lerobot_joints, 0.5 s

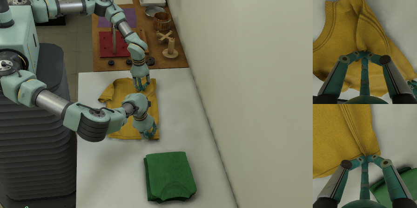R joints 86 42 -112 97 -127 64 -78, 559 -221 829, 27 8 -96, 56 -82 8, 0, tips 0 -5 148, 9 7 148, -6 3 148. L joints 88 21 -111 83 -112 71 22, 567 84 837, 10 -10 -99, 92 -37 13, 1, tips 0 7 147, 7 -5 147, -8 -5 148. Torso joints 379. Base. Camera 374 -1165 1995, 15 69 -71, 99 -15 6
{"right_j1.pos": 86.4, "right_j2.pos": 41.6, "right_j3.pos": -112.0, "right_j4.pos": 97.4, "right_j5.pos": -126.6, "right_j6.pos": 63.7, "right_j7.pos": -77.8, "right_grip.pos": 0, "right_thumb_x.pos": 0.0, "right_thumb_y.pos": -5.2, "right_thumb_z.pos": 147.9, "right_index_x.pos": 9.1, "right_index_y.pos": 7.2, "right_index_z.pos": 147.8, "right_middle_x.pos": -5.7, "right_middle_y.pos": 3.2, "right_middle_z.pos": 147.9, "left_j1.pos": 87.8, "left_j2.pos": 20.9, "left_j3.pos": -111.3, "left_j4.pos": 82.7, "left_j5.pos": -111.9, "left_j6.pos": 70.8, "left_j7.pos": 21.7, "left_grip.pos": 1, "left_thumb_x.pos": 0.0, "left_thumb_y.pos": 7.2, "left_thumb_z.pos": 147.3, "left_index_x.pos": 7.2, "left_index_y.pos": -5.4, "left_index_z.pos": 146.8, "left_middle_x.pos": -8.3, "left_middle_y.pos": -5.1, "left_middle_z.pos": 147.7, "t1.pos": 379.2, "forward.pos": 0.0, "left.pos": 0.0, "turn_left.pos": 0.0}

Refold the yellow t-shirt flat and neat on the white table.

{"right_j1.pos": 86.9, "right_j2.pos": 40.1, "right_j3.pos": -112.4, "right_j4.pos": 94.9, "right_j5.pos": -122.7, "right_j6.pos": 65.5, "right_j7.pos": -81.5, "right_grip.pos": 12, "right_thumb_x.pos": 0.0, "right_thumb_y.pos": 14.4, "right_thumb_z.pos": 136.1, "right_index_x.pos": -14.2, "right_index_y.pos": -7.8, "right_index_z.pos": 131.1, "right_middle_x.pos": 16.5, "right_middle_y.pos": -10.0, "right_middle_z.pos": 130.4, "left_j1.pos": 87.5, "left_j2.pos": 21.3, "left_j3.pos": -111.7, "left_j4.pos": 84.3, "left_j5.pos": -112.8, "left_j6.pos": 70.6, "left_j7.pos": 23.1, "left_grip.pos": 10, "left_thumb_x.pos": 0.0, "left_thumb_y.pos": -11.5, "left_thumb_z.pos": 136.5, "left_index_x.pos": -13.1, "left_index_y.pos": 7.8, "left_index_z.pos": 131.4, "left_middle_x.pos": 15.3, "left_middle_y.pos": 8.6, "left_middle_z.pos": 130.9, "t1.pos": 379.2, "forward.pos": 0.0, "left.pos": -0.2, "turn_left.pos": 0.0}
